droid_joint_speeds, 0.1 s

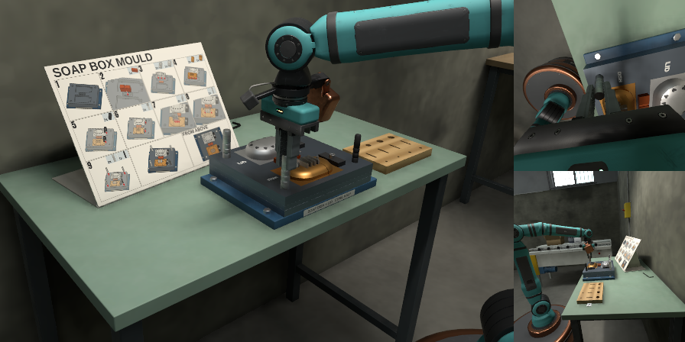R joints -29 -9 111 0 79 125, 492 243 943, 0 -1 -100, 100 -10 0, 17. Camera -72 929 1332, 62 -66 -42, -72 -69 3

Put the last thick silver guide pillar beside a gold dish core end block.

[0.00, -0.01, 0.02, 0.00, -0.02, 0.00, 1.00]
